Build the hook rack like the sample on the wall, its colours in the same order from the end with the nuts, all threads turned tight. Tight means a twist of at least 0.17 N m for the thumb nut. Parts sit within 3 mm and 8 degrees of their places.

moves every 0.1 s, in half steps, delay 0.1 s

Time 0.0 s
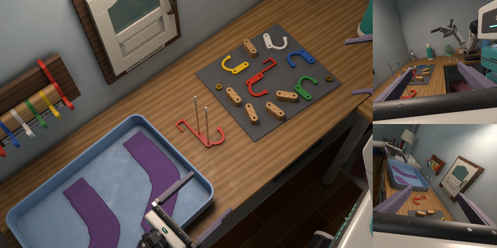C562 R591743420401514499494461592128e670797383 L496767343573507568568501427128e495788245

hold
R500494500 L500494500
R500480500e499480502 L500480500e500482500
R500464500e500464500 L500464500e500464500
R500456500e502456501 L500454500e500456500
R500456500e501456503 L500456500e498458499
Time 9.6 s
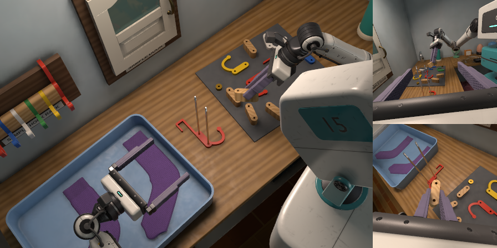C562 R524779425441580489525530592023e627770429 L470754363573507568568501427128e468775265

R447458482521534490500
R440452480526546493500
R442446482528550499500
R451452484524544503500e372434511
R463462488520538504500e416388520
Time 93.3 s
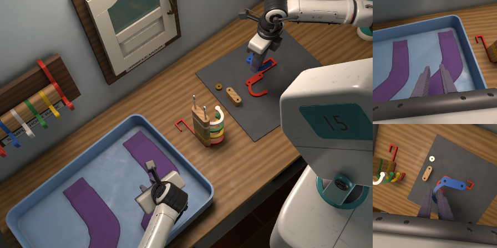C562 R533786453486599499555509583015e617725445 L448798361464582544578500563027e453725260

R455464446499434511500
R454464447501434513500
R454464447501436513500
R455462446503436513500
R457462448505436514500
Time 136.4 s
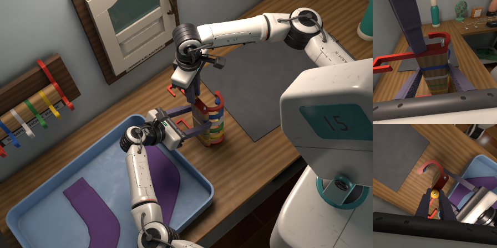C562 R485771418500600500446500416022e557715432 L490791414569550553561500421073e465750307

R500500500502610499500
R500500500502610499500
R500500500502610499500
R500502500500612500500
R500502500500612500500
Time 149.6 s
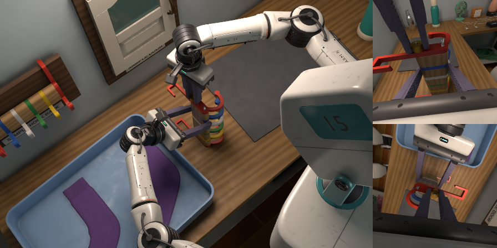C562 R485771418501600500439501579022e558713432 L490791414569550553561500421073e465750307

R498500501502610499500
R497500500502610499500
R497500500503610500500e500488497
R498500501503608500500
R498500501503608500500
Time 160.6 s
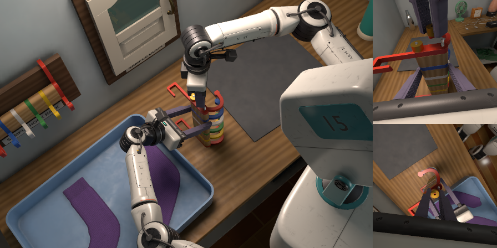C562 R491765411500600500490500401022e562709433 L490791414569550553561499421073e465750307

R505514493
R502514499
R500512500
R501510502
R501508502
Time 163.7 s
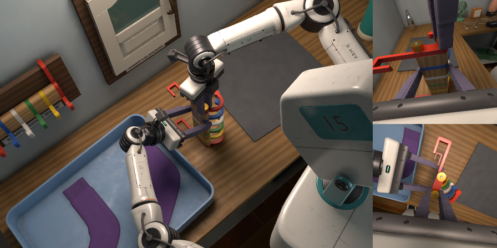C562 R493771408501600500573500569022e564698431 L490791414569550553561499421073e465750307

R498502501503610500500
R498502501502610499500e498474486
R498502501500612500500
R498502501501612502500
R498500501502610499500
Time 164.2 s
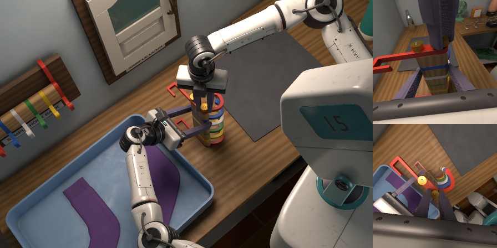C562 R493771408500600500595500470022e564693428 L490791414569550553561499421073e465750307

R498502501500602500512
R498502501501564502500
R498502501500522500500
R498502501500504500500
hold
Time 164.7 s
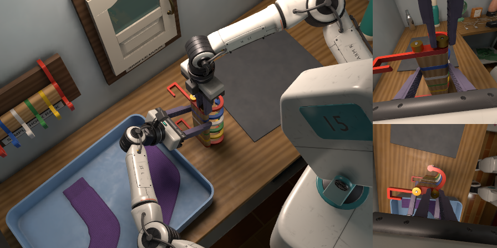C562 R492771409500600500561500421033e564689426 L490791414569550553561499421073e465750307

hold
hold
hold
R500498500500452500500
R500498500500406500500
R500500500500390500500
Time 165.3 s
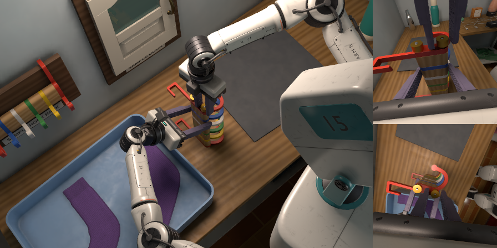C562 R492771408500600500579500439034e564690427 L490791414569550553561499421073e465750307

R500502500500390500500
R500500500500390500500e498514507
R500500500500390500500
R498500501500390500500
R501500502500390500500
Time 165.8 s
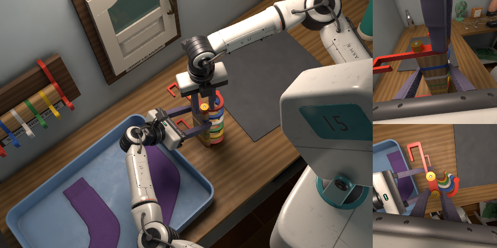C562 R492771408500600500592500538034e564695430 L490791414569550553561499421073e465750307

R500500500500390500500
R500500500500388500500
R498500501500388500500
R500500500500390500500e498510504
R500500500499390498500
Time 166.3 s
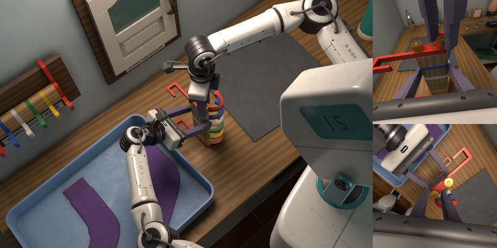C562 R492771409500600501512499599034e564701432 L490791414569550553561499421073e465750307

R500500500499390498500
R500502500500390500500
R500500500500390500500
R500500500500390500500e498508501
R500500500499390498500
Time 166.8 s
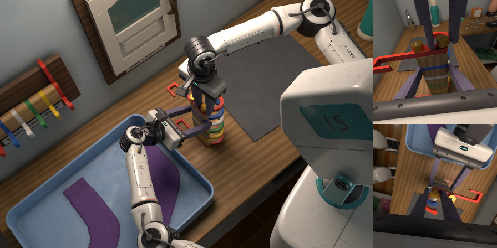C562 R492771409500600501420500559034e563705433 L490791414569550553561499421073e465750307

R500500500499388498500
R500500500500388500500
R500500500500390500500
R500500500500390500500
R498500501500390500500e497504500
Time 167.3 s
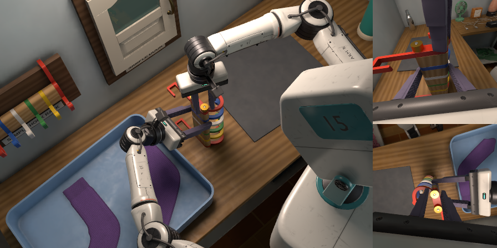C562 R492771408500600500409500459034e563708434 L490791414569550553561499421073e465750307

R500500500499390498500
R500500500499390498500
R500502500500396500466
R500500500500436500500
R501500502500478500500
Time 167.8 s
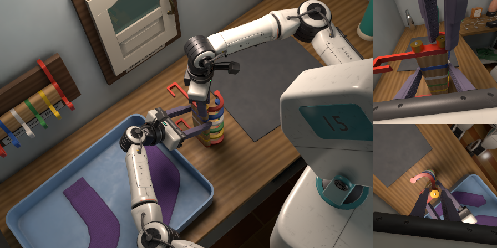C562 R492771408500600500484500401034e562711434 L490791414569550553561499421073e465750307

R500500500
hold
hold
R500500500500508500500
R500500500500546500500
R500500500500584500500e502490499
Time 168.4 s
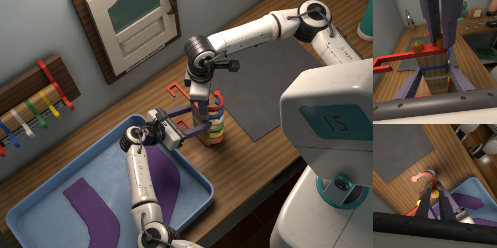C562 R492770408500600500481500402022e562711434 L490791414569550553561499421073e465750307

R500500500500602500500
R500500500501604502500
R500500500501604502500
R500500500500606500500e502482496
R500500500500606500500
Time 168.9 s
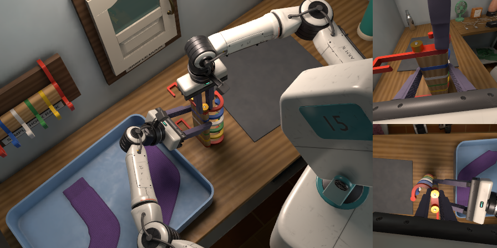C562 R492770409500600500409500460022e563709434 L490791414569550553561499421073e465750307

R499500498500604500500
R499500498500604500500
R497500500500604500500
R498500501500606500500
R498500501501606502500
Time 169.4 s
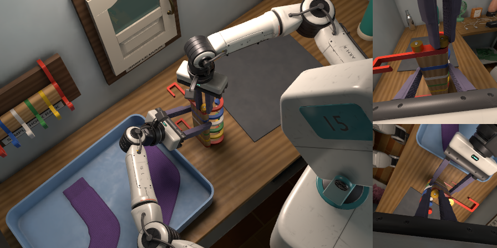C562 R493771408500600500423500564022e563705433 L490791414569550553561499421073e465750307

R498500501501604502500e505482496
R498500501500604500500
R498500501500606500500
R497500500501606502500
R497500500503604500500
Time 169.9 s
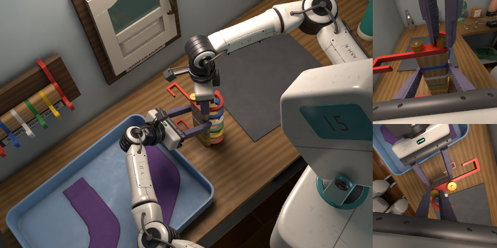C562 R493771408500600500502500600022e564702432 L490791414569550553561499421073e465750307

R497500503503604500500e499480490
R497500503501606502500
R497500503501606502500
R497500503502604499500
R497500503502604499500e498478489
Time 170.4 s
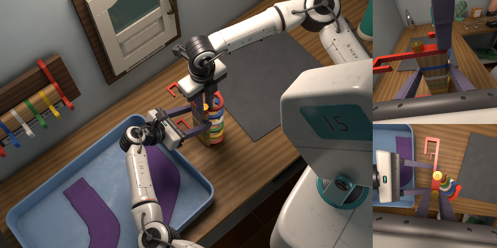C562 R493771408500600500585500552022e564698431 L490791414569550553561499421073e465750307

R497500503503606500500
R500500503503606500500
R498500501503604500500
R498500501500604500500
R498500501500606500500
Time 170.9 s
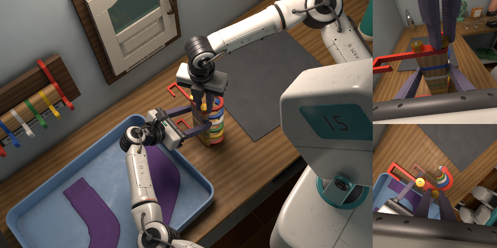C562 R492771408500600500590500456022e564693428 L490791414569550553561499421073e465750307

R498500501501598502513e498476483
R498500501500560500500
R498500501500520500500
hold
hold
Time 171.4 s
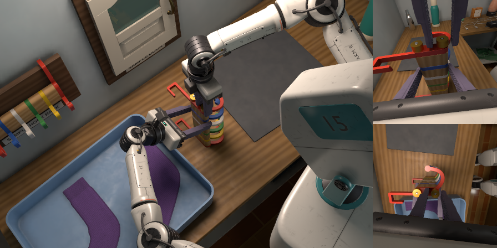C562 R492771409500600500552500414035e564689425 L490791414569550553561499421073e465750307

hold
R500500500500454500500
R500500500500406500500
R501502502500390500500
R500500500500390500500
R500500500500390500500
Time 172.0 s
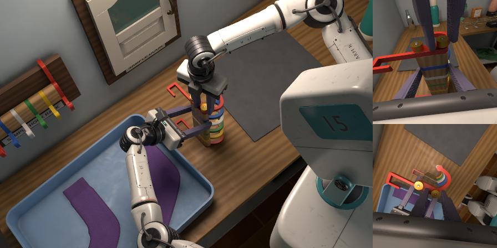C562 R492771409500600500589500455035e564692428 L490791414569550553561499421073e465750307

R500500500500390500500
R500502500500390500500e498514507
R500502500500390500500
R500500500500390500500
R501500502500388500500
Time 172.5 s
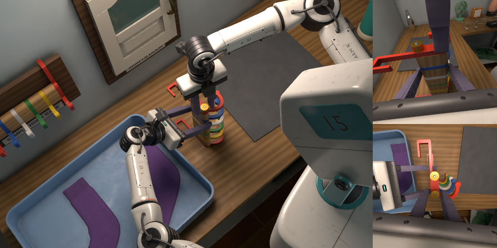C562 R492771408500600500583500556035e564697430 L490791414569550553561499421073e465750307

R500500500500388500500
R500500500500390500500
R500500500500390500500e497510503
R500502500499390498500
R500500500500390500500
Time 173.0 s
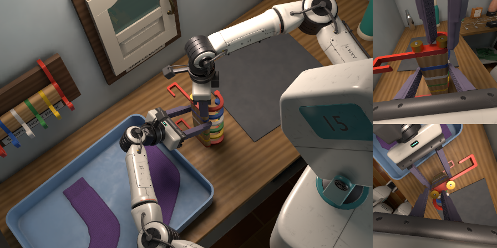C562 R492771409500600500492500600035e564702432 L490791414569550553561499421073e465750307

R500500500500390500500
R500500500500390500500
R498500501500390500500e500508503
R500502500499388498500
R500500500500388500500
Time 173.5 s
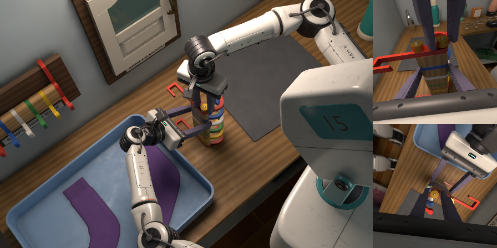C562 R492771409500600500409500542035e563706434 L490791414569550553561499421073e465750307

R500500500500390500500
R500500500500390500500
R500500500500390500500
R501500502502390499500e497504500
R500502500502390499500
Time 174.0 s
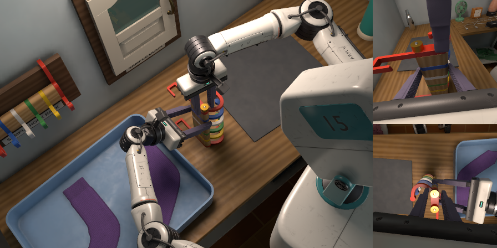C562 R492771409500600500419500442035e563710434 L490791414569550553561499421073e465750307

R499500498500396500465
R500500500499436498500
R501500502500478500500
hold
hold
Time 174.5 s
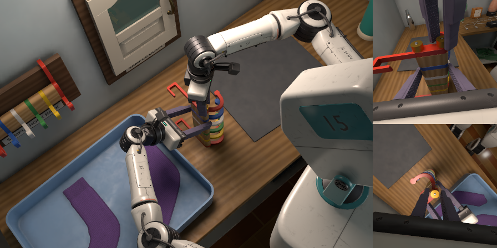C562 R492771408500600500476500403022e562711435 L490791414569550553561499421073e465750307

hold
R500500500500508500500
R500500500500548500500
R500500500500590500500
R500500500500608500500e499484496
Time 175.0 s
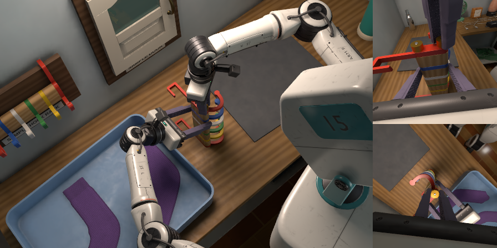C562 R492771409500600500462500408022e563711435 L490791414569550553561499421073e465750307

R500500500500610500500
R500500500500610500500
R500500500500610500500
R500500500500612500500
R497500500500612500500e500484494
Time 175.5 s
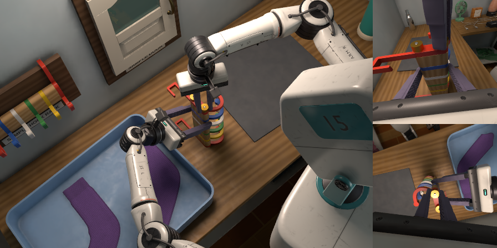C562 R493771409500600500401500487022e563708434 L490791414569550553561499421073e465750307

R497500500500610500500
R498500501500610500500
R498500501500612500500
R498500501500612500500
R498500501501610502500e500480494
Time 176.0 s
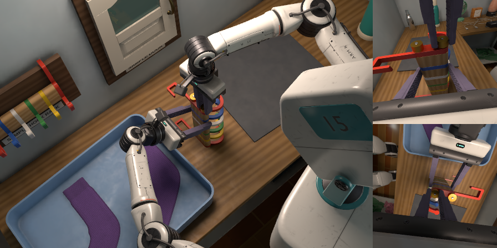C562 R493771408500600500440500580022e563705433 L490791414569550553561499421073e465750307

R498500501501610502500
R498500501500612500500
R498500501502612499500
R497500500503610500500
R498500501503610500500e499478490
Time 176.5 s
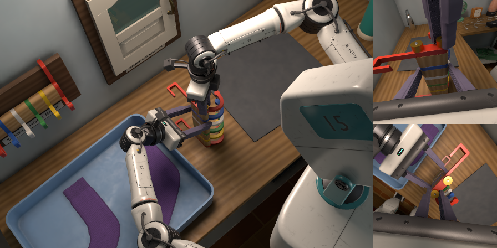C562 R493771408500600500541500591022e564700432 L490791414569550553561499421073e465750307

R498500501501612502500
R498500501500612500500
R498500501502610499500
R498500501502610499500e498476486
R498500501502612499500
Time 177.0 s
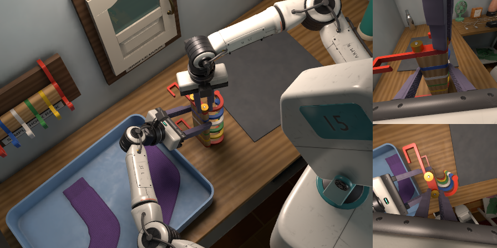C562 R493771408500600500600500510022e564696430 L490791414569550553561499421073e465750307

R498500501502612499500
R498500501500610500500
R498500501500602500513
R498500501500564500500
R498500501500522500500
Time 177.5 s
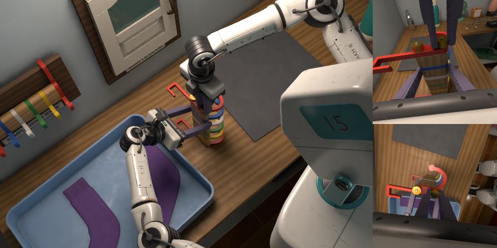C562 R492771408500600500559500419022e564690426 L490791414569550553561499421073e465750307

hold
hold
hold
hold
hold
R500500500500454500500
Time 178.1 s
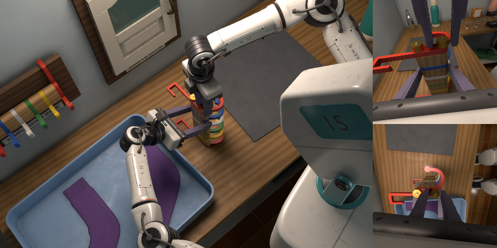C562 R492771409500600500551500414035e564689426 L490791414569550553561499421073e465750307

R500500500500406500500
R501502502500390500500
R501502502500390500500e499516508
R500500500500390500500
R500500500500390500500
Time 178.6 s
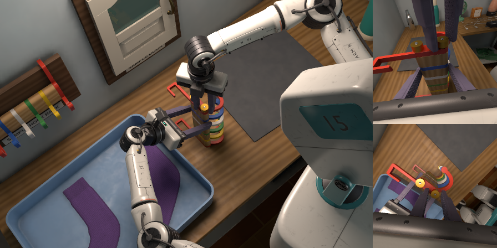C562 R492771409500600500596500474035e564694429 L490791414569550553561499421073e465750307

R500500500500390500500
R500500500500390500500
R500500500500390500500
R500500500500390500500
R498500501500388500500e500512506
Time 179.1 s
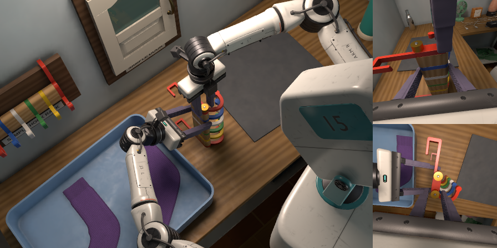C562 R492771408500600501571499571035e564699431 L490791414569550553561499421073e465750307

R500500500499388498500
R500500500499390498500
R500502500500390500500
R500500500500390500500
R500500500499390498500e500510503
